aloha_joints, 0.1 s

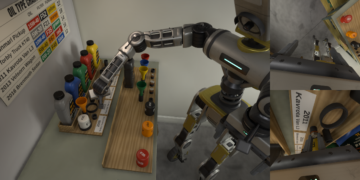R joints 76 43 -110 59 -112 75 -54, 506 -459 49, -6 -50 -86, 99 -12 1, 17. L joints 107 59 -82 124 -69 103 -112, 333 216 354, 0 0 -100, 0 -100 0, 110. Torso joints 482. Base. Camera 690 278 812, -36 -62 -69, -86 50 0
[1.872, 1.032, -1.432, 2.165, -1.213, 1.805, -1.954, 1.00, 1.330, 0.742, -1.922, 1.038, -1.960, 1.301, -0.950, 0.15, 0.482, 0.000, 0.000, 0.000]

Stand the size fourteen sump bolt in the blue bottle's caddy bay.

[1.872, 1.032, -1.433, 2.165, -1.213, 1.805, -1.955, 1.00, 1.328, 0.741, -1.922, 1.035, -1.959, 1.299, -0.950, 0.32, 0.482, 0.000, 0.000, 0.000]
